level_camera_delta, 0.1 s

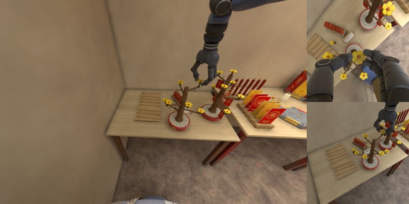R 282 304 545, 10 99 12, 61 3 -79, 27, tips 0 -25 176, 15 24 178, -15 25 178. Base. Head 3 41. Camera 720, 0 66 75, 100 0 0

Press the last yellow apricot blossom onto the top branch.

R500509500500500500485t500511497i500491497m500491497 B500500500
